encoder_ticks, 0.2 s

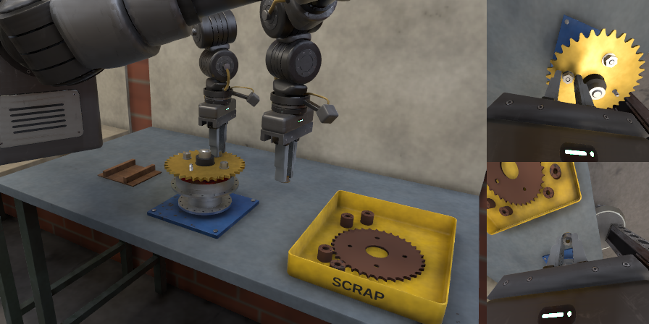R joints 115 42 -121 127 -68 7 -116, 430 -286 182, 0 0 -100, -95 -30 0, 16. L joints 101 -3 -108 97 -70 9 130, 457 -16 142, 0 0 -100, -87 -50 0, 26. Torso joints 751. Base. Camera -54 -786 471, 57 74 -36, 80 -60 3
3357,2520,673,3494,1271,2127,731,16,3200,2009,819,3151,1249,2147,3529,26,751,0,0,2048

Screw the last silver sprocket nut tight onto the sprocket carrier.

3357,2520,673,3493,1272,2126,731,0,3202,2007,812,3149,1256,2150,3561,0,752,0,0,2048
